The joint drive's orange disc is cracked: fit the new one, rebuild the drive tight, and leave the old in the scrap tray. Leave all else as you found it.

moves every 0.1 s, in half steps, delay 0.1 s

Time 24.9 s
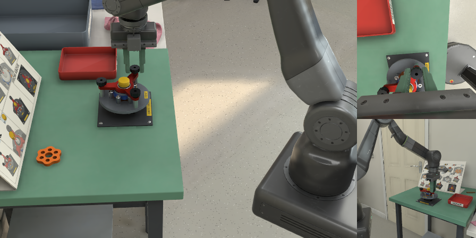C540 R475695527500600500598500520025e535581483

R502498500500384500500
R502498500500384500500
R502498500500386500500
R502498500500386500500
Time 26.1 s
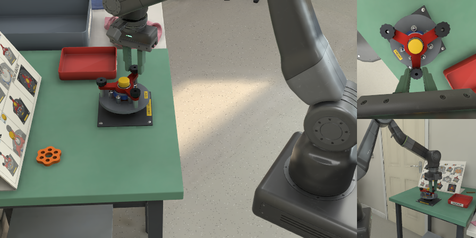C540 R475695527500600500404500527025e535581483

R502498500500384500510
R502498500500384500506
R502498500500402500500
R502498500500484500500
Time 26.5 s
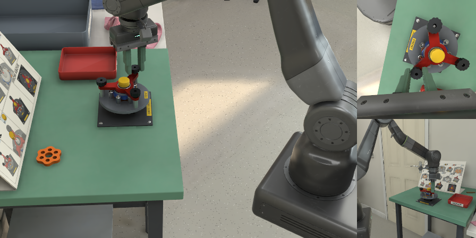C540 R475695527500600500424500435025e535581483

R502498500500570500500
R502500500500608500500
R502500498500614500500
R502498498500616500500
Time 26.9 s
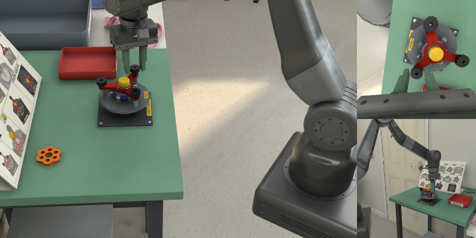C540 R475694527500600500405500469031e535581483

R502498500500616500500
R502498500500614500500
R502500500500614500500
R502498500500616500500
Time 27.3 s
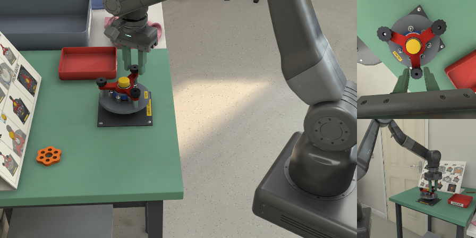C540 R475694527500600500416500554031e535581483

R502498500500616500500
R502498500500614500500
R502500498500614500500
R502500498500616500500
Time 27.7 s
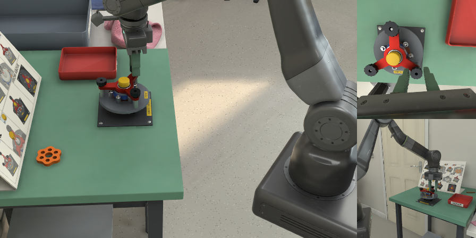C540 R475694527500600500500500600031e535581483

R502498500500616500500
R502498500500614500500
R502498500500614500500
R502498500500616500500
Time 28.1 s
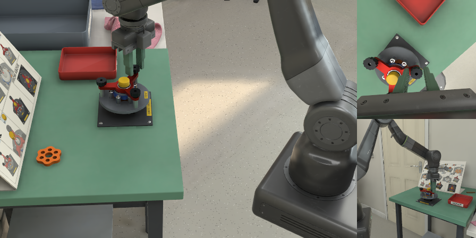C540 R475694526500600500570500571031e535581483

R502500500500616500500
R502500500500614502500
R500498500500614502500
R502498498500616500500
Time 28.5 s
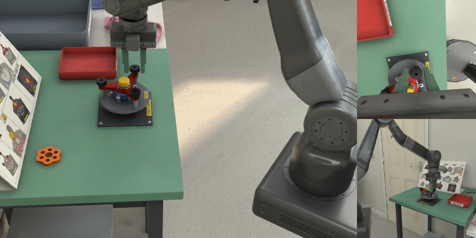C540 R475695527500600500600500491031e535581483

R502498498500616500500
R502498500500614500500
R502498500500614500489
R502500500500614500500
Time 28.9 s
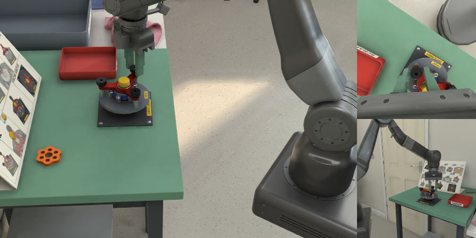C540 R475694527500600500547500412031e535581483

R502500500500598500500
R502498500500518500500
R502498500500430500500
R502498500500392500500
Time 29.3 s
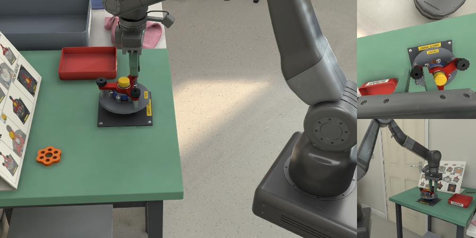C540 R475695527500600499503499400025e535581483

R502498500500386500500
R502496500500384502495
R502496500500384500500
R502496498500386500500
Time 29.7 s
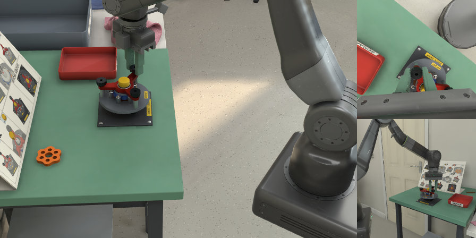C540 R475695527500600500578500437025e535581483

R502496498500386500500
R502496498500384500500
R502496500500384500500
R502496500500384500500
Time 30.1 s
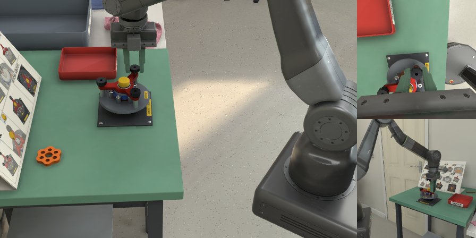C540 R475695527500600500598500520025e535581483

R502496500500384500500
R502496500500386500500
R502496500500386500500
R502496500500384500500
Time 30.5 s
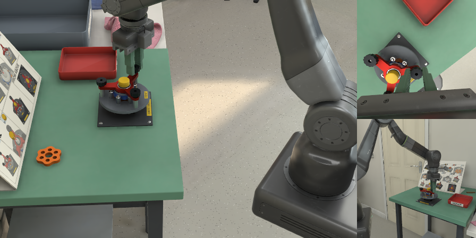C540 R475694527500600500546500589025e535581483

R502496500500384500500
R502496500500386500500
R502498498500386500500
R502498498500384500500
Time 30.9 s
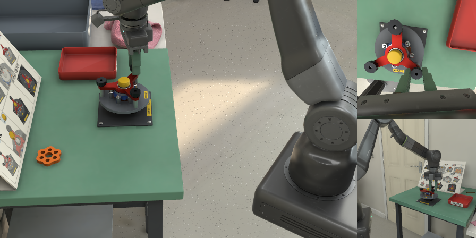C540 R475694527500600500460500592025e536581483

R502498500500384500500
R502498500500386500500
R502498500500386500500
R502498500500384500500
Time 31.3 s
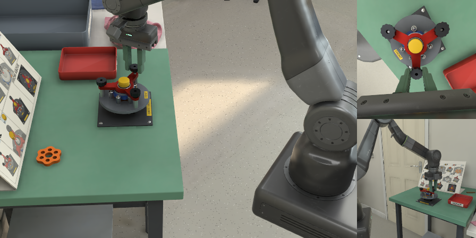C540 R475694526500600500401500517025e536581483

R502498500500384500500
R502498500500386500500
R502498498500394502500
R502498498500434502500
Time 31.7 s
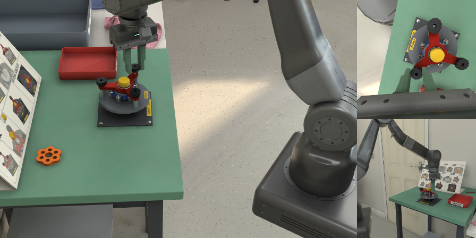C540 R475694527501600500418501443025e536581483

R502498500500478500500
hold
hold
R502488500500500500500
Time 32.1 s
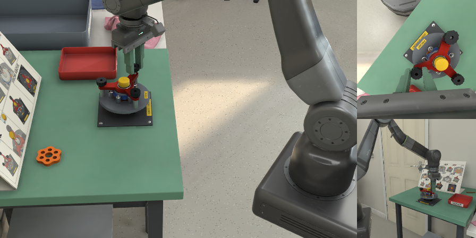C540 R475694527500600500438500421025e536581483

R503474504500506500500
R504464528500544500500
R504464556500584500500
R506478580500602500500
